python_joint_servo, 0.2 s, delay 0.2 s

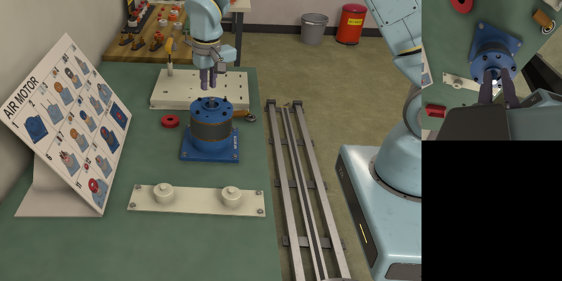R joints 28 34 2 105 -14 49 17, 511 -220 145, 0 0 -100, -81 -59 0, 15. Torso joints 586. Base. Camera 463 624 574, 3 -81 -58, -100 -5 2
arm.servo_j([0.483, 0.586, 0.039, 1.825, -0.252, 0.851, 0.289])
arm.gripper.move(0.015)
torso.move(0.586)
base.move(0.000, 0.000, 0.000)

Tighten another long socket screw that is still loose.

arm.servo_j([0.676, 0.551, 0.269, 1.924, -0.428, 0.809, -0.461])
